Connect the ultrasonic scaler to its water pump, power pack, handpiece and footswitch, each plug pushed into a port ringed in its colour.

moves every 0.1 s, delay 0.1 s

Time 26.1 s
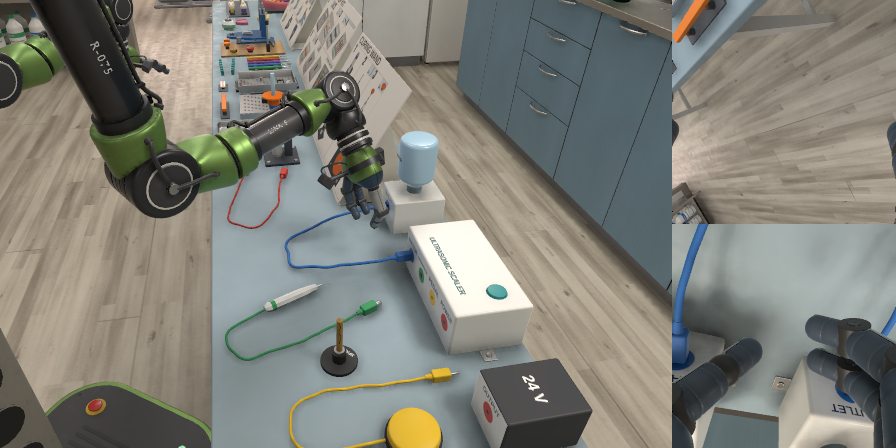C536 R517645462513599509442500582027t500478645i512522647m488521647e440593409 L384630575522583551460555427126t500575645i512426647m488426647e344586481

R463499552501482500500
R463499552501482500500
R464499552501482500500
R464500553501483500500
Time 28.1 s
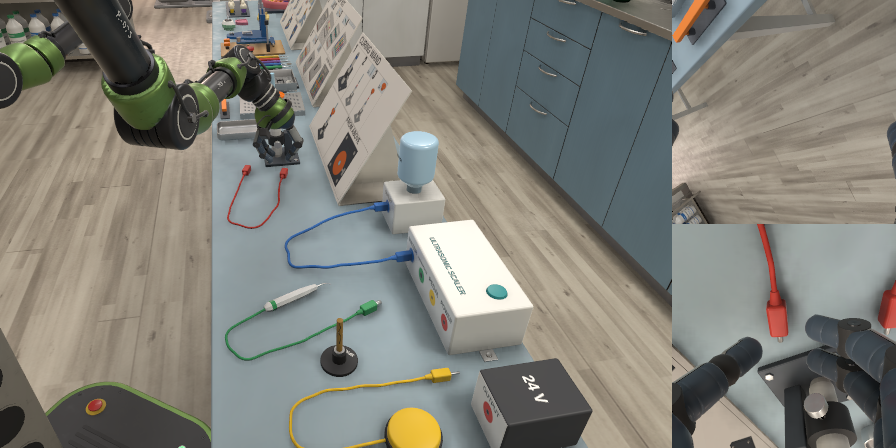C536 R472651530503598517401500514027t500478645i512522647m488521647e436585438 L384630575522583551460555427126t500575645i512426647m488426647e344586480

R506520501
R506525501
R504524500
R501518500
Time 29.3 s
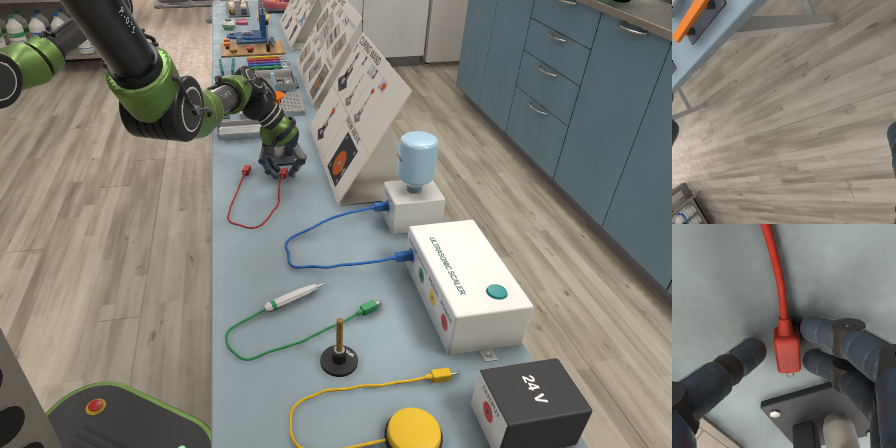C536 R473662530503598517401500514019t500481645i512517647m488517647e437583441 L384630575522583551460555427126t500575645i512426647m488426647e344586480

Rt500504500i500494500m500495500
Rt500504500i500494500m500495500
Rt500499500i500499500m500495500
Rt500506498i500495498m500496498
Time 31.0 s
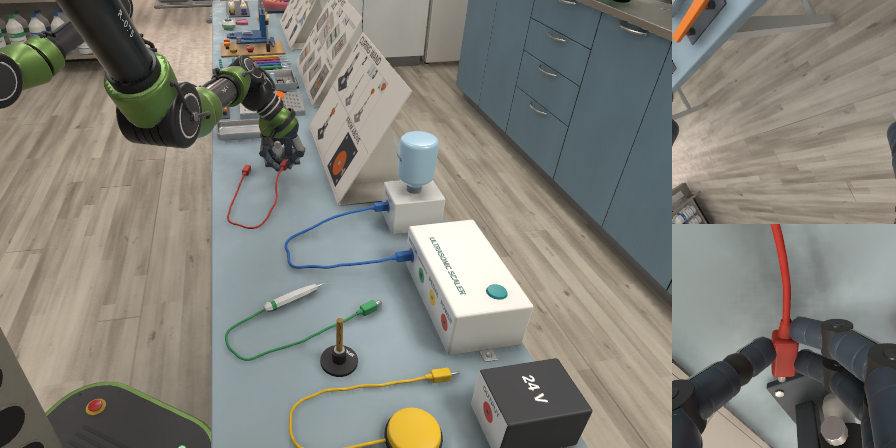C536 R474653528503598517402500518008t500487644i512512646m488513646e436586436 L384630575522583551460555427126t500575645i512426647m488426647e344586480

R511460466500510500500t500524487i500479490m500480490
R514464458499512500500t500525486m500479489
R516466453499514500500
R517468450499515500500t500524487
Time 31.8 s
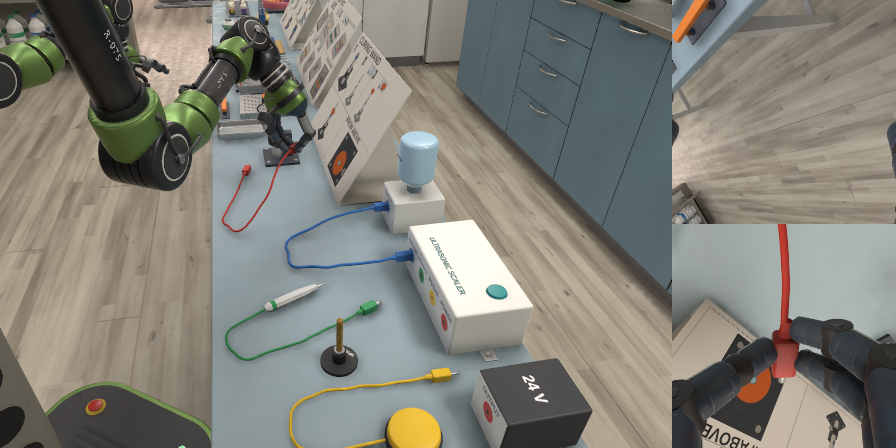C536 R483628498508598516411500546008t500488643i512512646m488513646e435593417 L384630575522583551460555427126t500575645i512426647m488426647e344586480

R518476445499515500500
R517480443500515500500
R516483442500515499500
R515487441500514498500
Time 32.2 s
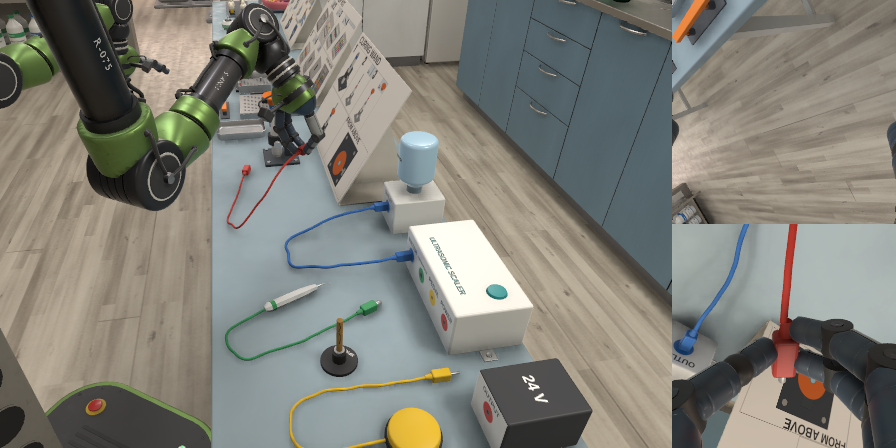C536 R490620480511598515421499561008t500488643i512512646m488513646e433594407 L384630575522583551460555427126t500575645i512426647m488426647e344586481

R515489440501513498500
R515491440501513498500
R515491440501513498500
R515491440500514498500
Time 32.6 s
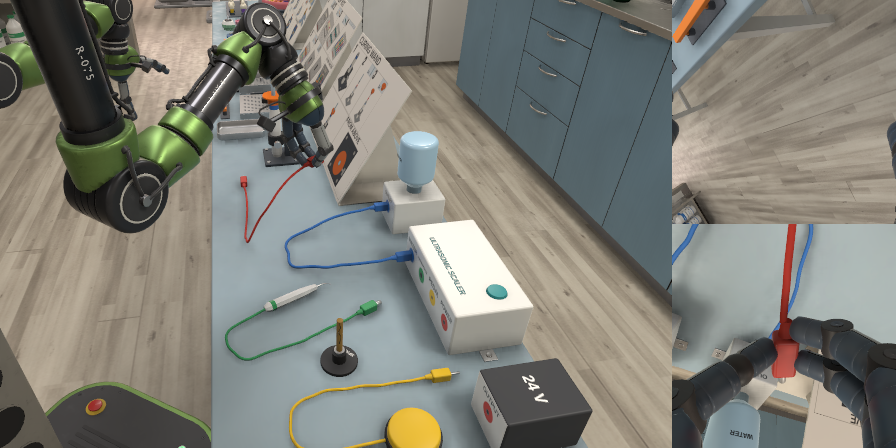C536 R495617459515598514432500573008t500488643i512512646m488513646e428595397 L384630575522583551460555427126t500575645i512426647m488426647e344586481

R514491444499514498500
R510494460499510499500
hold
hold
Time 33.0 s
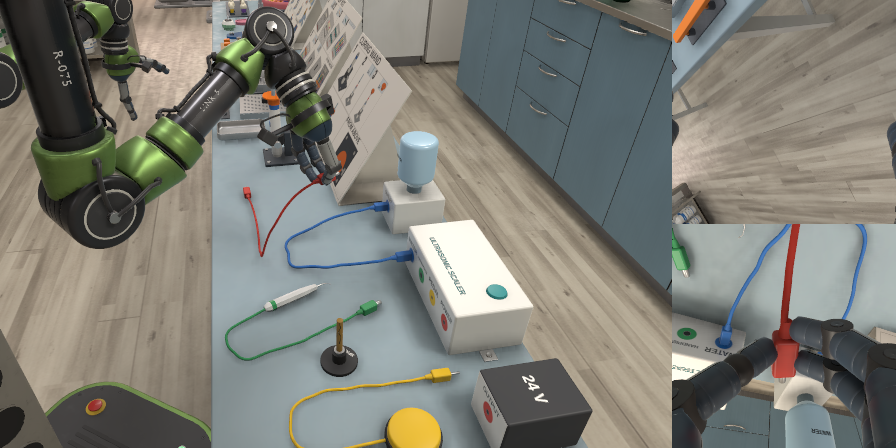C536 R499614442518598512443501582008t500488643i512512646m488513646e424595393 L384630575522583551460555427126t500575645i512426647m488426647e344586481

Rt500519490i500482492m500483492
Rt500516493i500485494m500485494
R499499499
R500495494
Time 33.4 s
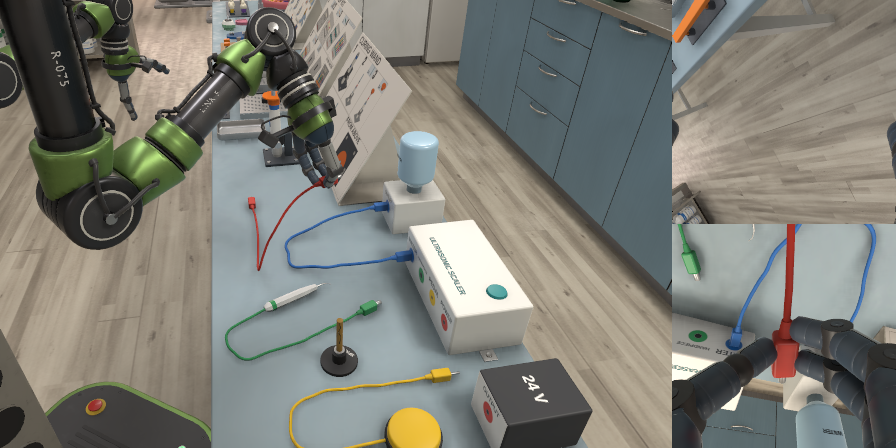C536 R499614441519598511443501582008t500487643i512512646m488513646e424595393 L384630575522583551460555427126t500575645i512426647m488426647e344586481

R501486483500500499500
R502476472500500498500
R502470466
R502469463499501498500
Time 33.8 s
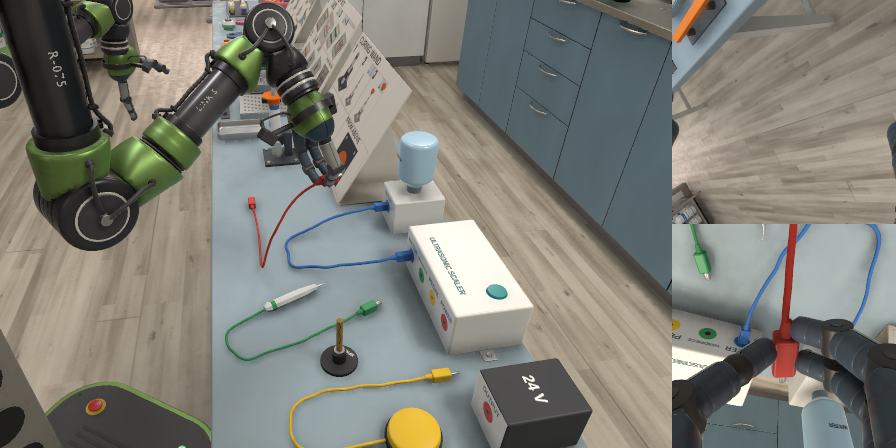C536 R500609436520597512443502582008t500487644i512512646m488513646e422595391 L384630575522583551460555427126t500575645i512426647m488426647e344586481

R503471460499502498500t500518492i500483493m500484493
R505475457499504499500t500521489i500481491m500481491
R507481452499506501500t500523488i500479490m500479491
R509489448499508503500t500524487i500478489m500478490
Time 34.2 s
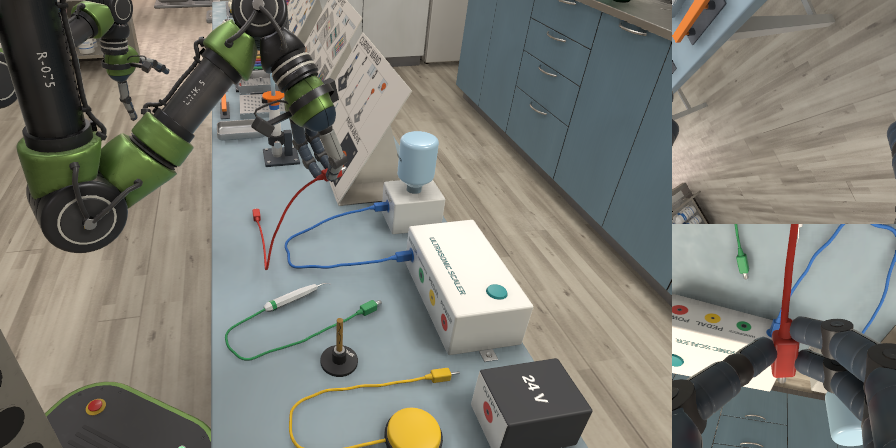C536 R501599422521597511445503584008t500487643i512512646m488513646e420595392 L384630575522583551460555427126t500575645i512426647m488426647e344586481

R511500444499510505500
R513510442499512505500
R515519442499512504500
R518525444499510502500
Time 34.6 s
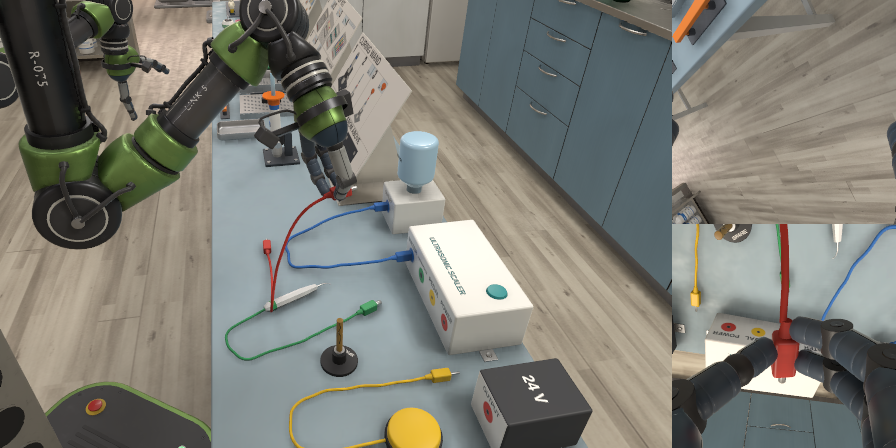C536 R505600403517598508456500590008t500488643i512512646m488513646e420595394 L384630575522583551460555427126t500575645i512426647m488426647e344586481

R521529447499509501500
R525532450499507501500
R529534454499505501500
R533537458499504501500
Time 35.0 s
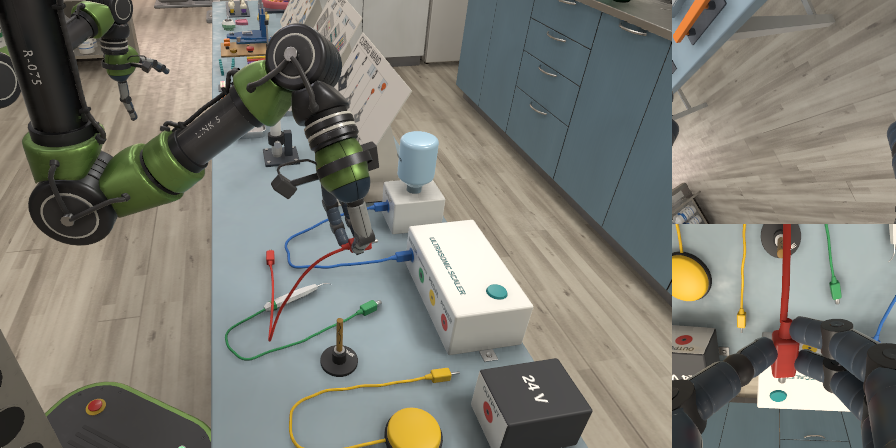C536 R513610385515599506465500594008t500488643i512512646m488513646e423595396 L384630575522583551460555427126t500575645i512426647m488426647e344586481

R536539463499502501500
R537540466
R536540468499501501500
R534539469
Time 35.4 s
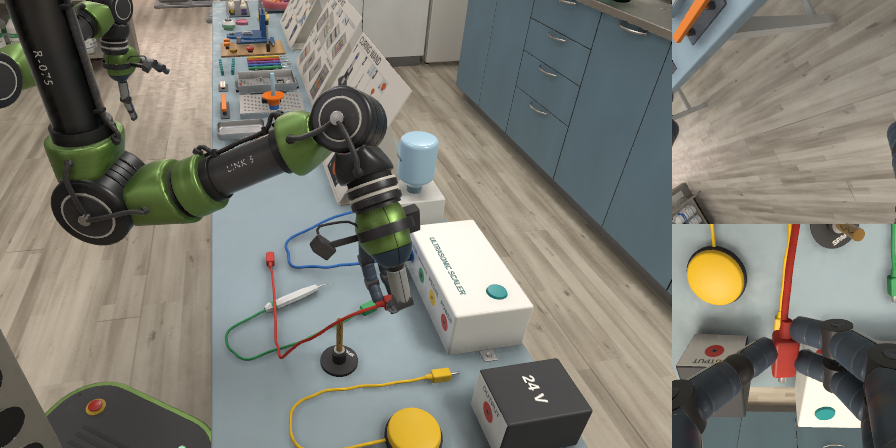C536 R525623372514599506467499594008t500488643i512512646m488513646e432595396 L384630575522583551460555427126t500575645i512426647m488426647e344586481

R531539472
R527539474499500500500
R523539476
R520538478499500500500
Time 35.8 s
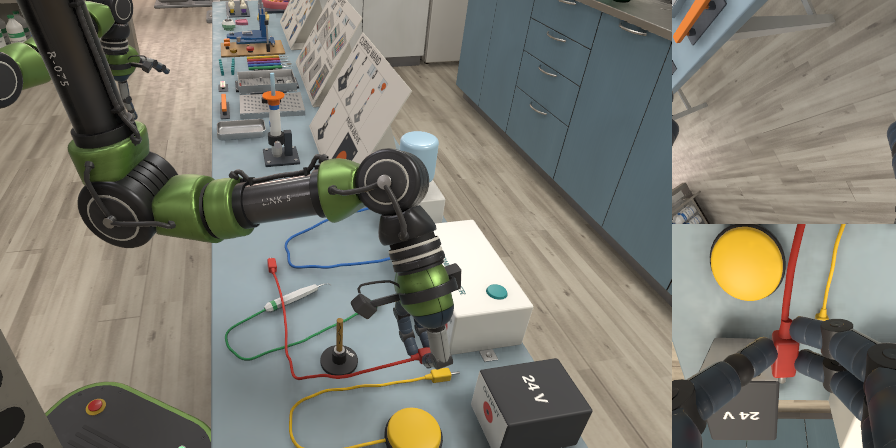C536 R535637362512599505468499595008t500488643i512512646m488513646e440594393 L384630575522583551460555427126t500575645i512426647m488426647e344586481

R517536481
R516532485499500500500
R516527490
R515519494500500500500
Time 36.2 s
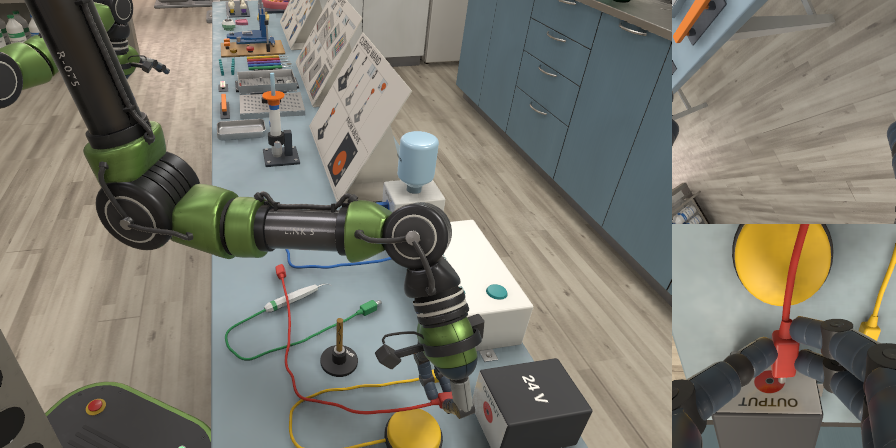C536 R542650355512599504468500595008t500488643i512512646m488513646e447593391 L384630575522583551460555427126t500575645i512426647m488426647e344586481

R509511498
R503504499t500523488i500479490m500479490
R500500500t500518492i500484493m500484493
Rt500517492m500485493
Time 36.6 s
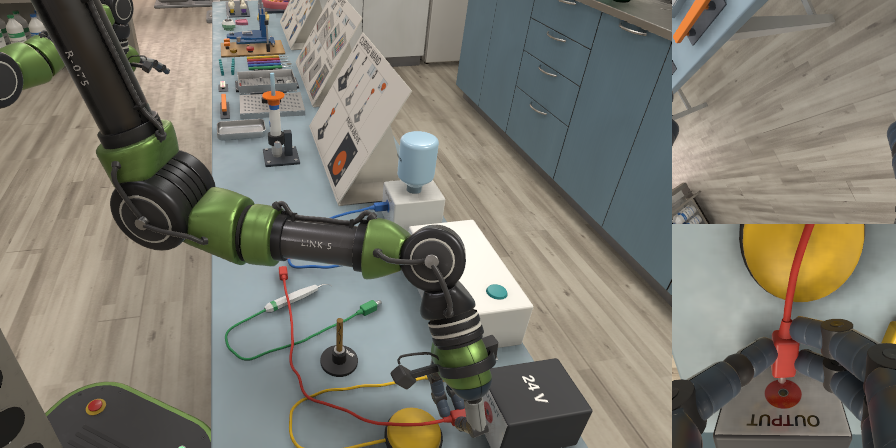C536 R545653355511599504468499595008t500488643i512512646m488513646e449592391 L384630575522583551460555427126t500575645i512426647m488426647e344586481

hold
hold
R503499500
R506499501
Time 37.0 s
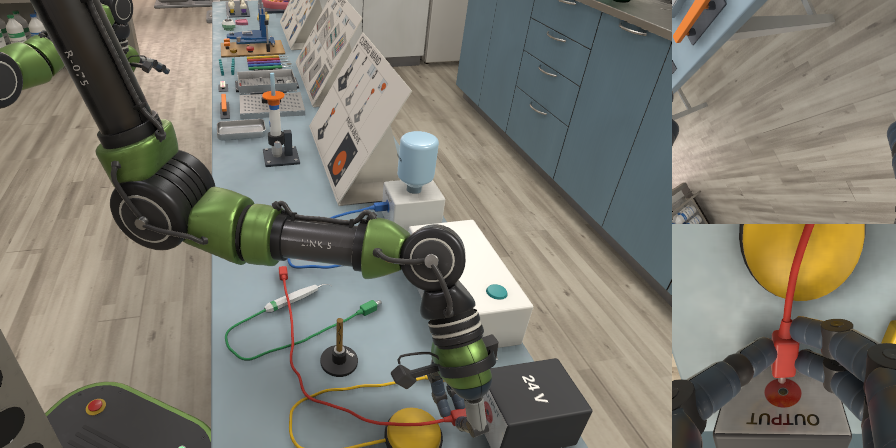C536 R545653355512599504468500595008t500487644i512512646m488513646e450592391 L384630575522583551460555427126t500575645i512426647m488426647e344586481

R508499501
R508499502
R508499502
R510498502500500499500
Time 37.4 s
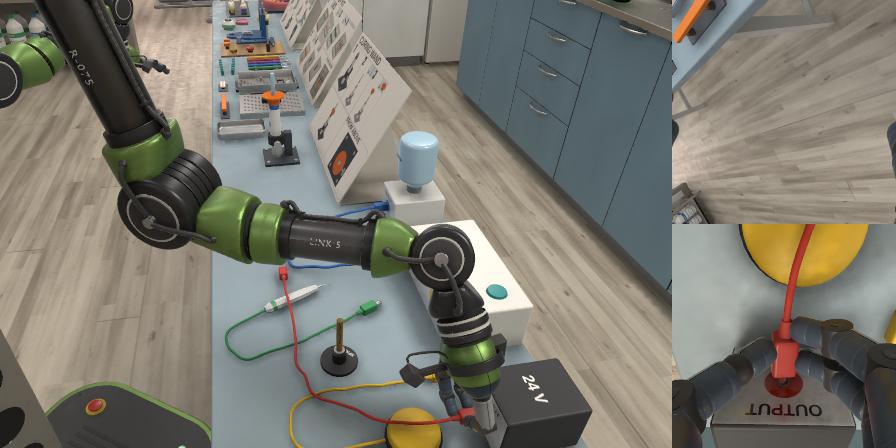C536 R548653355511599504468500595008t500487643i512512646m488513646e453592390 L384630575522583551460555427126t500575645i512426647m488426647e344586481

R512498502500500498500
R514497503501499496500t500519491i500482492m500482492
R512497503t500522489i500480491m500480491
R511497502t500524487i500478489m500478489
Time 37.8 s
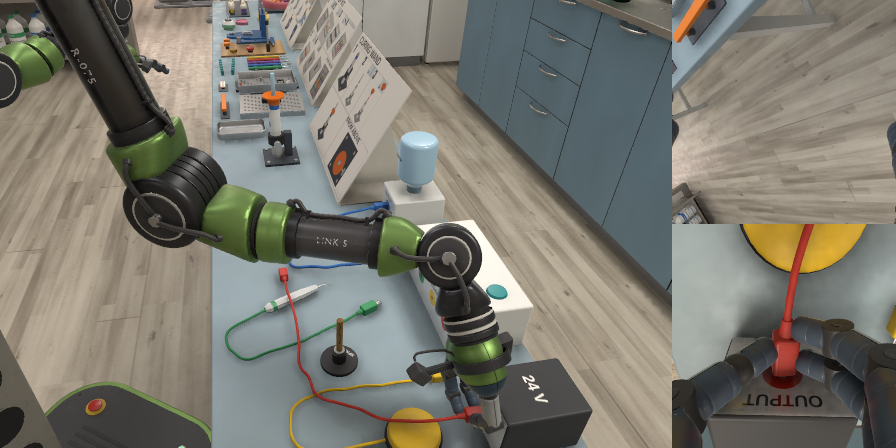C536 R551653356513599505467500594008t500488643i512512646m488513646e454591390 L383630575522583551460556427126t500575645i512426647m488426647e344586481

hold
hold
R502497499500501500500
R497498498499501501500
R496498498
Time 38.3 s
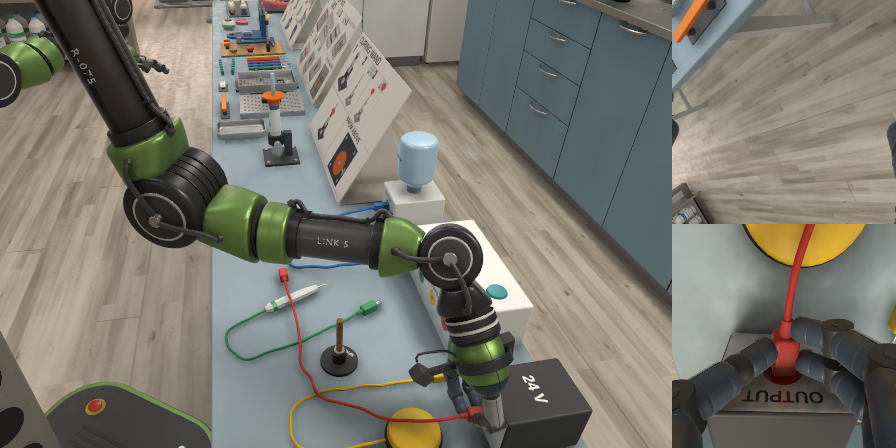C536 R551653356512599505467500595008t500488643i512512646m488513646e455591390 L384630575522583551460555427126t500575645i512426647m488426647e344586481

hold
hold
Rt500519491i500482492m500482492
Rt500518492i500483493m500483493
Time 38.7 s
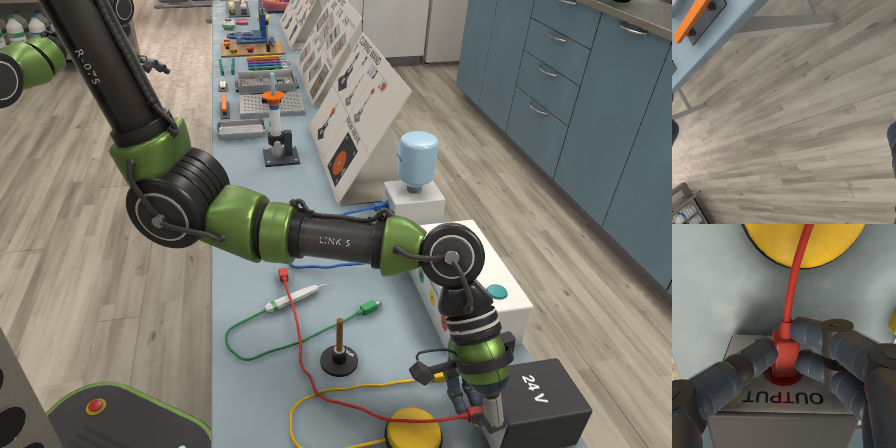C536 R551653356512599504468500595008t500488643i512512646m488513646e454591390 L384630575521583551460555427126t500575645i512426647m488426647e344586481

R498498499t500519491i500483492m500483492
R499498499t500513494i500488494m500488494
R500499499t500501499i500499498m500498498
Rt500492502i500507500m500506500
Rt500491502i500508500m500506500
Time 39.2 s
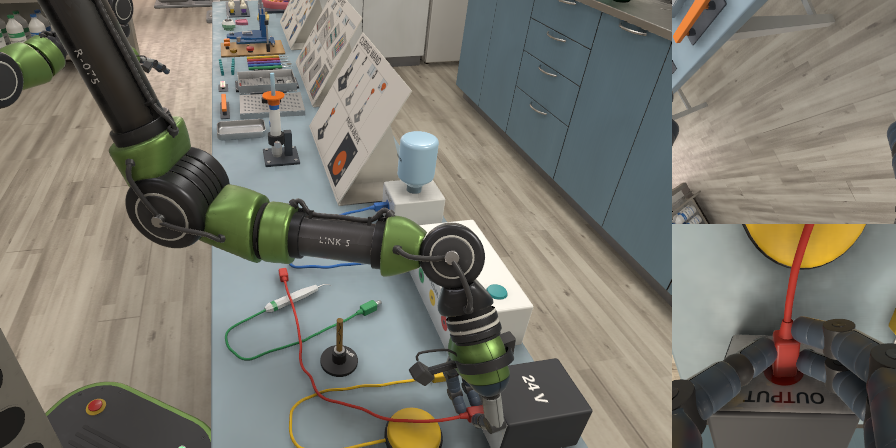C536 R551653356512599504468500595012t500486644i512514646m488516646e455591390 L384630575522583551460555427126t500575645i512426647m488426647e344586481

Rt500491502i500508501m500506500
Rt500496501i500505501m500503500
R499499500t500499500i500501500m500501500
Ri500499500
hold
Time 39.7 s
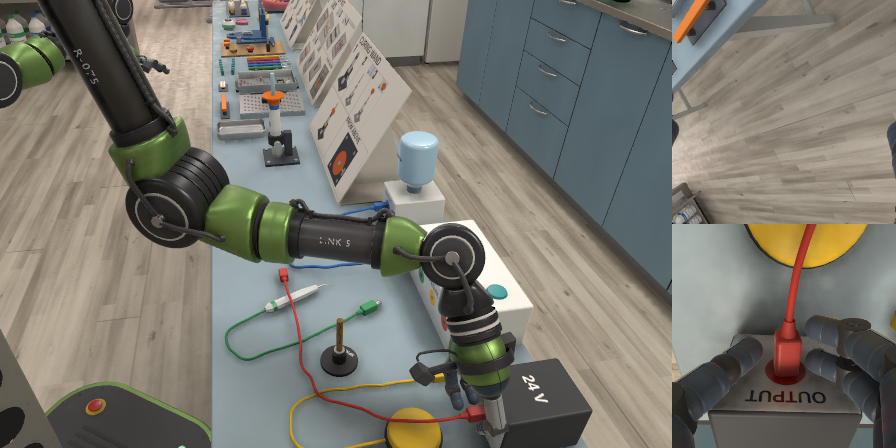C536 R551653356512599504468500595025t500479645i512520647m488521646e455591390 L384630575522583551460555427126t500575645i512426647m488426647e344586481

hold
R499498500
hold
hold
R499499500
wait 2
R495480499501500501500t500499500i500501500
R491462500502499501500
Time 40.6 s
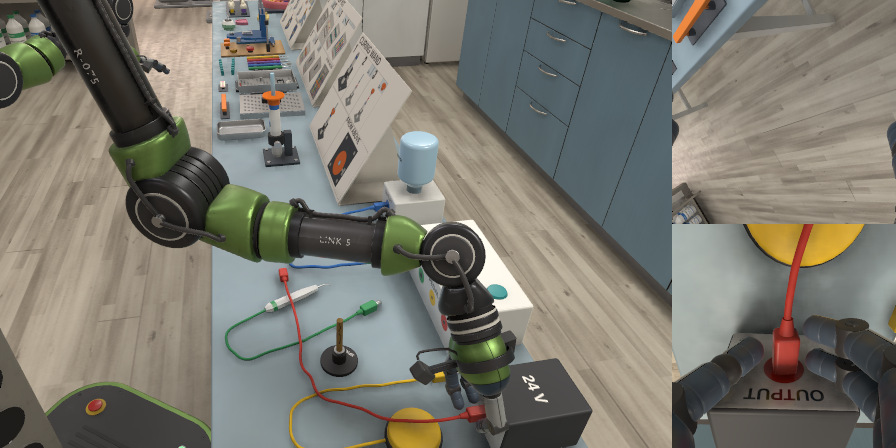C536 R550652356511599504468500595025t500478645i512520647m488520646e454591390 L384630575522583551460555427126t500575645i512426647m488426647e344586481

R484449507502495501500m500501500
R478452518502491502500
R473465531503484502500
R471479542503480502500
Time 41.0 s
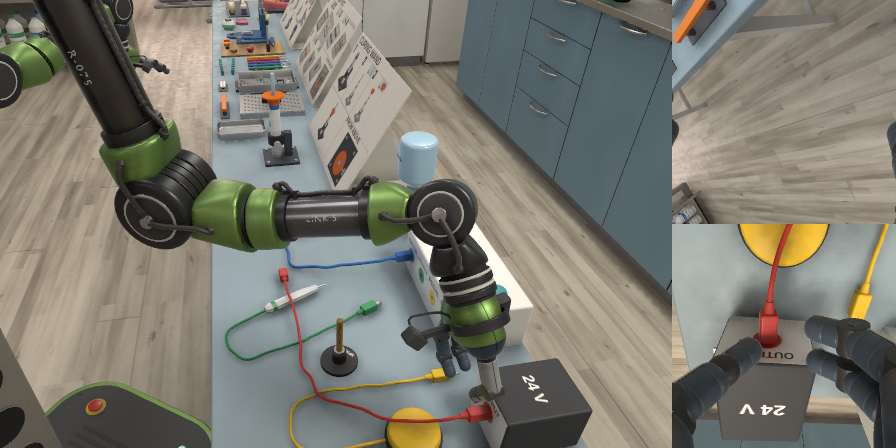C536 R544636361510599507459497591026t500478645i512521647m488521646e448593392 L384630575522583551460555427126t500575645i512426647m488426647e344586481

R470489548503477502500
R470493549503476502500
R470494549503475503500
R470495549502475503500
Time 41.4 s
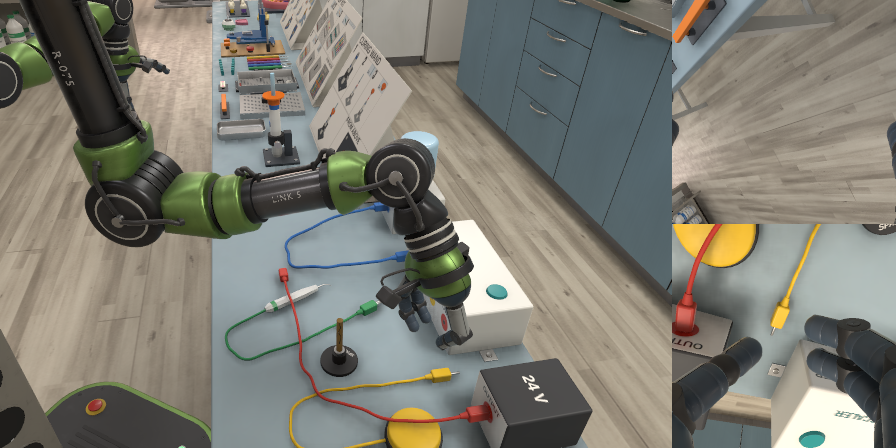C536 R534633378504599512435493576026t500478645i512521647m488521646e437595395 L384630575522583551460555427126t500575645i512426647m488426647e344586481

R471494550502476503500
R470495550502476503500
R469496549502476503500
R467498548502476503500
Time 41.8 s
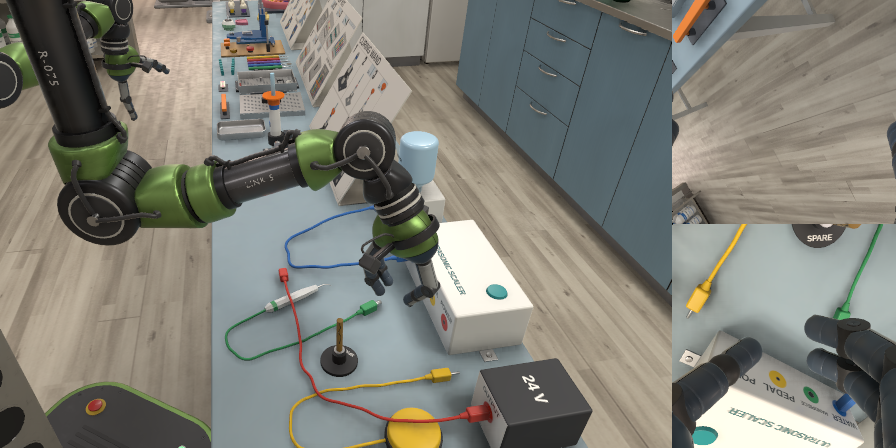C536 R523631398496599513415490551026t500478645i512521647m488521646e427595396 L384630575522583551460555427126t500575645i512426647m488426647e344586481

R464502545502476503500
R460507542502476503500
R456512539502476504500
R453515538501476504500
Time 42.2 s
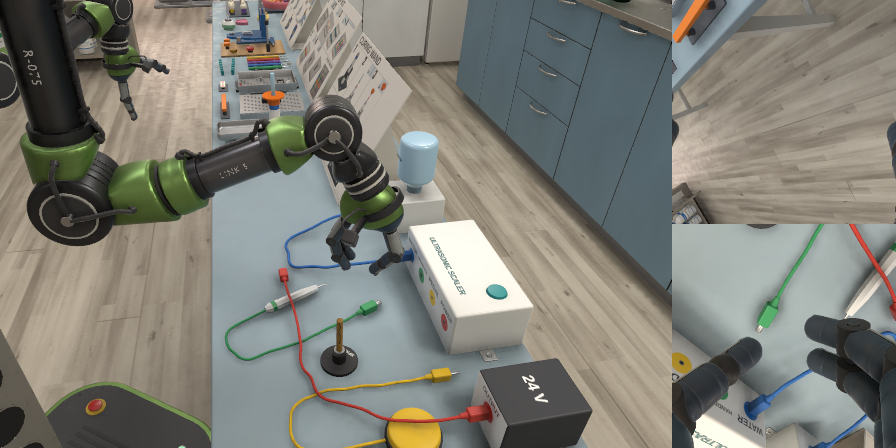C536 R511633411489599513405486528026t500478645i512521647m488521646e417594395 L384630575522583551460555427126t500575645i512426647m488426647e344586481

R452516537501476504500
R452517537501476503500
R453518536501476503500
R454522536500476503500
